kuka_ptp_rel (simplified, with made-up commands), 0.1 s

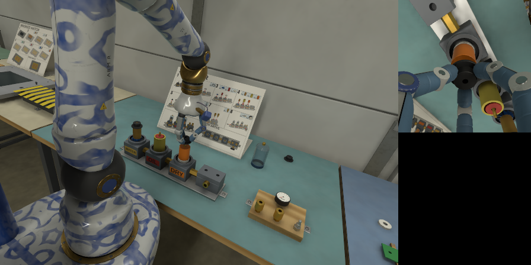R joints 12 -2 8 125 1 57 -124, 375 -18 158, 0 0 -100, -50 87 0, 22, tips 0 -17 146, 17 10 148, -18 10 147. Torso joints 507. Base. Camera -152 -301 510, 80 36 -48, 47 -87 13

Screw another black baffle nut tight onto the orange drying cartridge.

PTP_REL {A1 -0.10, A2 0.21, A3 0.10, A4 0.22, A5 -0.03, A6 -0.43, A7 0.22}
GRIP(7.7)
